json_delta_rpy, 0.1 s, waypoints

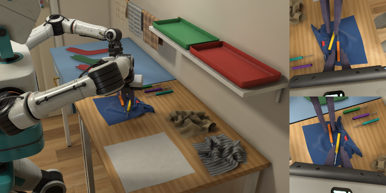R 510 8 828, 19 38 -90, 89 -46 -1, 19. L 508 102 827, -3 -40 -92, -100 7 1, 19. Base. Camera 96 -1138 1554, 34 80 -50, 92 -39 0

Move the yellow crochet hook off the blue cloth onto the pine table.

{"right": {"position": {"x": 1.0, "y": 5.0, "z": -9.0}, "rotation": {"roll": 0.2, "pitch": 0.0, "yaw": 0.1}}, "left": {"position": {"x": -2.5, "y": -6.4, "z": -10.1}, "rotation": {"roll": -0.6, "pitch": -0.3, "yaw": -3.5}}, "base": {"forward": 0.0, "left": 0.1, "turn_left": 0.0}}
